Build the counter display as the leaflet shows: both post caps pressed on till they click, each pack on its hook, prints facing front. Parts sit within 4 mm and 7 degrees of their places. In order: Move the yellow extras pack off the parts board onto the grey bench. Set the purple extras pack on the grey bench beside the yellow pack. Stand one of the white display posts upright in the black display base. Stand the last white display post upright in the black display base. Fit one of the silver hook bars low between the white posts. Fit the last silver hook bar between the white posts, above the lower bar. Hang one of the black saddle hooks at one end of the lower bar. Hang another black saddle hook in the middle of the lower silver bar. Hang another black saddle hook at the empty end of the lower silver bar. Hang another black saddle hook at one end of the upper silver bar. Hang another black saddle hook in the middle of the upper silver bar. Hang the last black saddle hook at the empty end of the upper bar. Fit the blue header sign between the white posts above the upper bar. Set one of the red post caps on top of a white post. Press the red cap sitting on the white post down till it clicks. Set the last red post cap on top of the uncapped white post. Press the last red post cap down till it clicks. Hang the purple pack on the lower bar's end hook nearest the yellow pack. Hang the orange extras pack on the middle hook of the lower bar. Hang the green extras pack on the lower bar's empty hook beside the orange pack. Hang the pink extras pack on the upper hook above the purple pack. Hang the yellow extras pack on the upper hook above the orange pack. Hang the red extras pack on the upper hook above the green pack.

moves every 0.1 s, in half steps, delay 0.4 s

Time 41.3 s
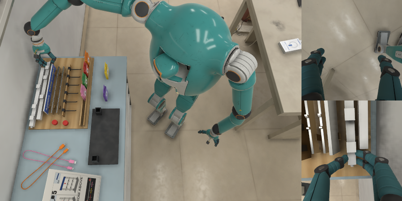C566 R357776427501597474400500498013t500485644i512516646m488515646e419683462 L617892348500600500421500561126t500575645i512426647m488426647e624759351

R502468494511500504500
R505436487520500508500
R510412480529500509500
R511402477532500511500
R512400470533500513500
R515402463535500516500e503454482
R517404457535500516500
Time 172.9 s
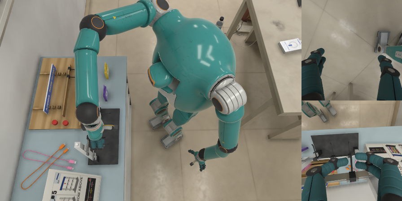C566 R455721304500599489503489401014t500484629i512515630m488515630e454651385 L592892308500600500446500584126t500575645i512426647m488426647e600759308

R554500558
R528514588502500501500
R510516601
R503518603
R493522600e474480580
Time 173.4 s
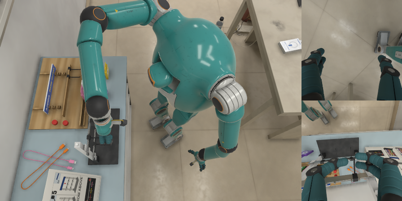C566 R466716311499599489503489401014t500484629i512515630m488515630e455642390 L592892308500600500447500584126t500575645i512426647m488426647e599759308

R485524600502500501500
R475522599
R467520599
R463522597502500501500e483504591
R463524595
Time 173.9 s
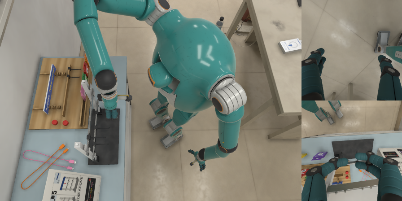C566 R466721339499599489503489401014t500484629i512515630m488515630e446636412 L592892308500600500447500584126t500575645i512426647m488426647e600759308

R464522594
R461524595502500501500
R454524591e503520595
R444526583e508522586
R433526570502500501500
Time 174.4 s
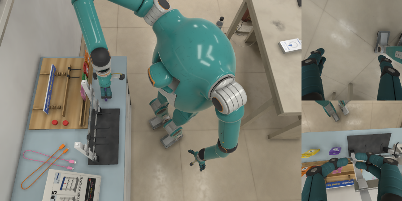C566 R456727366498599489503490401014t500484629i512515630m488515630e441639439 L592892308500600500446500584126t500575645i512426647m488426647e599759308

R421530562
R412530551501502502500
R408532543
R408530537501500502500e498518514
R409532538e496516505
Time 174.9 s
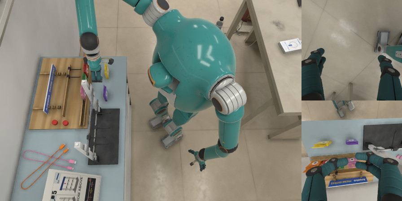C566 R439734387498599490503490401014t500484629i512515630m488515630e443646461 L592892308500600500447500584126t500575645i512426647m488426647e600759308

R413538539
R419550541
R432564540501500502500
R445576538
R462584530
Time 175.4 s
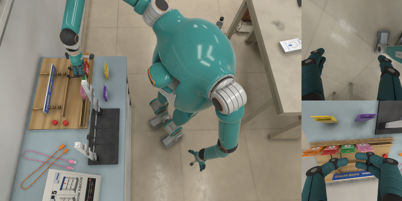C566 R414744398497599490503490400014t500484629i512515630m488515630e442653466 L592892307500600500447500584126t500575645i512426647m488426647e599759308

R477586522e481536480
R488576511
R494560505
R498532501
hold
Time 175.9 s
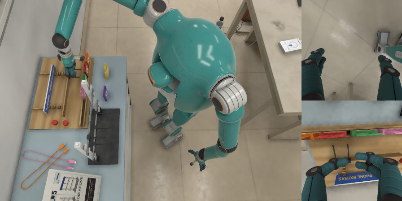C566 R401764407497600491503491400014t500484629i512515630m488515630e437663463 L592892308500600500446500584126t500575645i512426647m488426647e599759308

hold
hold
hold
R500516500
R501532498
R501536498
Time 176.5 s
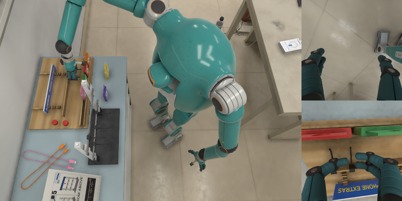C566 R400773407496599491503491400014t500484629i512515630m488515630e435667460 L592892308500600500446500584126t500575645i512426647m488426647e600759308

R500530500501500502500
R500518500
R500506500500500500500
hold
hold
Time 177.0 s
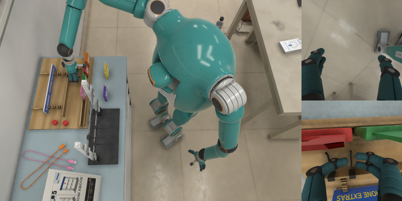C566 R400780407495600491503491400014t500484629i512515630m488515630e434671458 L592892308500600500446500584126t500575645i512426647m488426647e600759308

Rt500505500i500496500m500496500
Ri500495500m500495500
Rt500505500
Rt500504500i500495500m500495500
Ri500495500m500495500
Rt500503500i500495500m500495500
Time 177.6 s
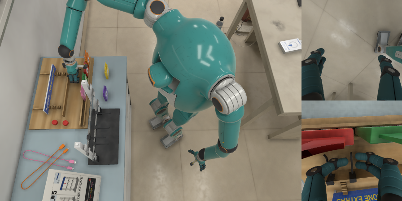C566 R400780407495600491503491400011t500486629i512514630m488514631e434672458 L592892308500600500446500584126t500575645i512426647m488426647e600759308

Rt500498500i500498500m500499500
Rt500506496i500495497m500495497
Rt500513490i500490492m500489492
Rt500518485i500486489m500485489
Rt500515489i500487491m500486491
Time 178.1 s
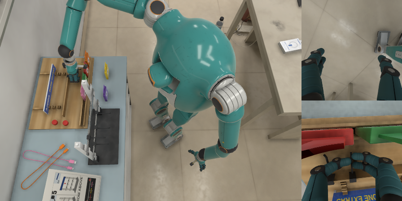C566 R400780407495600491503491400001t500490630i512508631m488508631e434671458 L592892308500600500446500584126t500575645i512426647m488426647e600759308

Rt500514491i500488494m500488494
Rt500512493i500490495m500490495
Rt500510494i500492496m500492496
Rt500507496i500494497m500493497
R500500500t500505497i500496498m500495498
R500490500t500503498i500498499m500497499
R500476500t500501499i500499499m500499499
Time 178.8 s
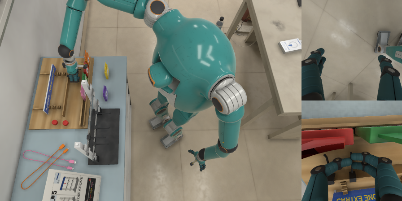C566 R400780407495600491503491400000t500492628i512506630m488506630e434671458 L592892308500600500446500584126t500575645i512426647m488426647e600759308

R501458498t500502499m500498499e508472509
R502446499t500503498i500498499
R509428492t500504498i500497499m500497499
R517416484i500496499
R529408471t500505497m500496498
R543412461500500500500t500506497i500495498m500495498e517454507
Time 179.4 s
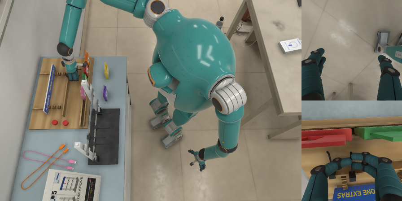C566 R400773407495599491503491400000t500491629i512507630m488506630e436666460 L592892308500600500446500584126t500575645i512426647m488426647e599759308

R557422456t500506496m500495497e515456500
R568434455t500507496i500495497m500494497e513460498
R576446456500500500500
R586458455t500508495i500494496m500493496
R592468457
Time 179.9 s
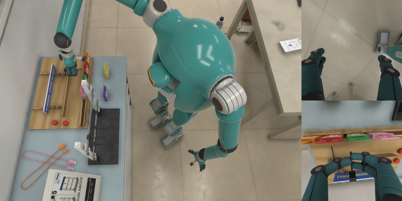C566 R408750400495599491503491400000t500492629i512506630m488506631e440655464 L592892308500600500446500584126t500575645i512426647m488426647e600759308

R592474457500500500500t500509494i500493496
R593476455
R590474450500500500500t500510493i500492495m500492495e499464446
R584472442
R576468433500500500500t500511493i500491495m500491495
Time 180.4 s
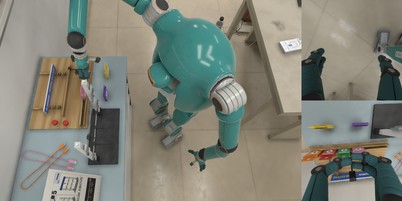C566 R431738388494599491503491400000t500492629i512506631m488506631e442647460 L592892308500600500446500584126t500575645i512426647m488426647e600759308

R568468424
R561466420t500511492i500490494m500490494e510470409
R551464413e517470409
R542464408t500512491i500489493m500489493e520478410
R524466405
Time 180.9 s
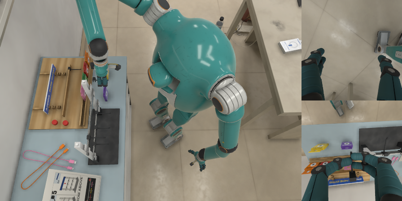C566 R454730373493599492503492400000t500492629i512506631m488506631e442638440 L592892308500600500446500584126t500575645i512426647m488426647e599759308

R508466402499498502500
R492472402t500513490i500488492m500488492
R479472402
R469474409t500514489m500487492e516514438
R462480424498500499500e513516448
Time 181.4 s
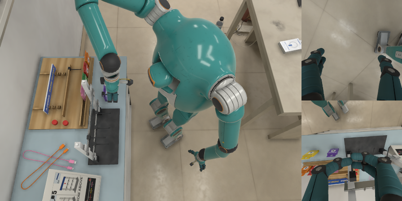C566 R465720348493599492503492400000t500492629i512506631m488506631e447634416 L592892308500600500446500584126t500575645i512426647m488426647e599759308

R459492454498500499500t500515488i500487491m500487491
R461506484499500498500
R475508499t500516487i500486490m500486490
hold
R500500500
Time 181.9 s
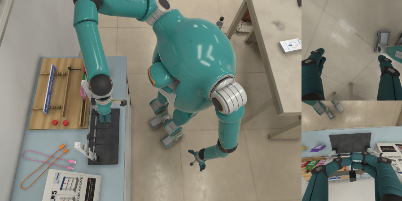C566 R458714324493599492504492400000t500492629i512506631m488506631e450639401 L592892308500600500447500584126t500575645i512426647m488426647e599759308

Rt500517487i500485490m500485490
hold
Rt500518486i500484489m500484489
hold
hold
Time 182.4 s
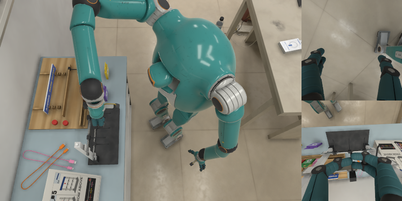C566 R454715323494599491504492400000t500492629i512506631m488506631e449640401 L592892308500600500446500584126t500575645i512426647m488426647e599759308

R500502500
R500506500501500498500
R502508501499500496500
R502508501
R500510500501500498500
R498510499
R500510500
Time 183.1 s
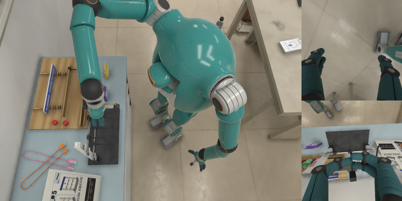C566 R454716323495600491503492400000t500493629i512506631m488506631e448641401 L592892308500600500446500584126t500575645i512426647m488426647e599759308

R500510500
R500510500
R501510498501500498500
R501510498
R500510500
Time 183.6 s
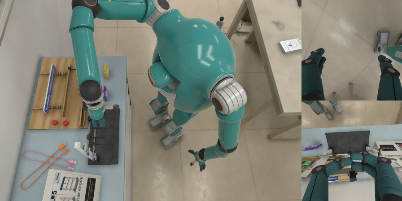C566 R454719323496600491503492400000t500493629i512506631m488506631e448643401 L592892308500600500446500584126t500575645i512426647m488426647e599759308

R500506500
R500502500
hold
hold
Rt500510493i500491495m500491495
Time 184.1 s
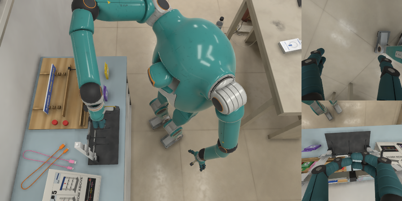C566 R454721323497600492503492400000t500493629i512506631m488506631e447644400 L592892308500600500446500584126t500575645i512426647m488426647e599759308

Rt500499500i500499500m500499500
Rt500498500i500501500m500501500
Rt500497500i500503500m500503500
Rt500496500i500505500m500505500
Rt500492500i500509500m500509500
Rt500494500
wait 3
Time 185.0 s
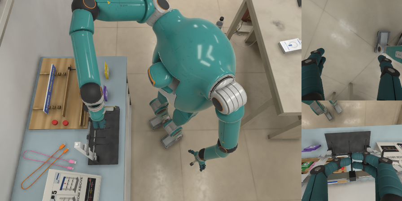C566 R454721323497600492503492400003t500489630i512509631m488509631e447644400 L592892308500600500446500584126t500575645i512426647m488426647e599759308

hold
hold
R506480500i500499500m500499500
R516462501e511476505
R545468511e517466507
R572488526500500500500e514470510
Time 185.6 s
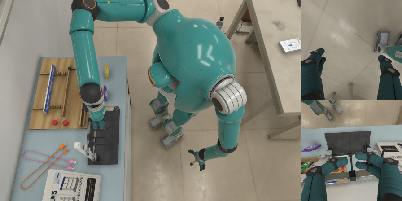C566 R454721323497600492503492400015t500483630i512516631m488516631e447644400 L592892308500600500446500584126t500575645i512426647m488426647e599759308

R565506555e503472532
R538520582e489478557
R508526598e480486573
R487526600
R469526597
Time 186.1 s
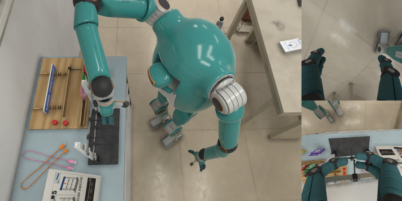C566 R467716329497600491503492400014t500483630i512515631m488515631e450636404 L592892308500600500446500584126t500575645i512426647m488426647e599759308

R459522594
R453524595e485510598
R452522592
R452522590
R448524591
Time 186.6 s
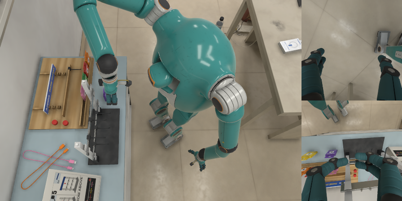C566 R462723356497600491503491400014t500483630i512515631m488515631e443636428 L592892308500600500446500584126t500575645i512426647m488426647e600759308

R439524586
R431524578e512524585
R423528569
R416528557
R411528553
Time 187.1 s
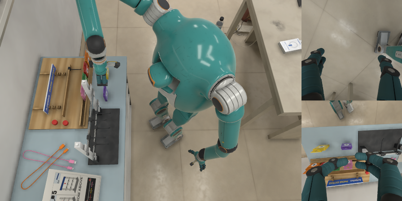C566 R448729381497600491503491400014t500483630i512515631m488515631e442643455 L592892308500600500446500584126t500575645i512426647m488426647e599759308

R410528548499500502500
R410530548
R414534550e499516510
R421546554
R433556557
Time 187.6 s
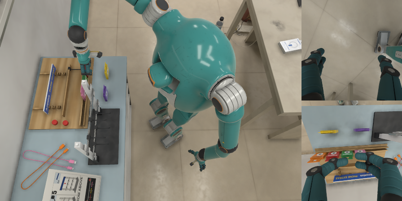C566 R425737397497600491504491401014t500483630i512515631m488515631e444651469 L592892308500600500446500584126t500575645i512426647m488426647e600759308

R447566559
R460574559
R471582550
R481584536e486528490
R490576520
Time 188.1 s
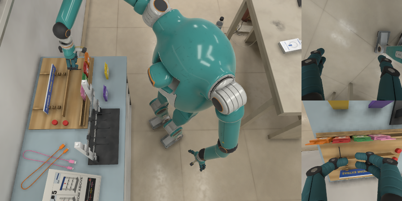C566 R405751412497600491504491401014t500483630i512515631m488515631e443658472 L592892308500600500446500584126t500575645i512426647m488426647e600759308

R496560507
R499536502
hold
hold
hold
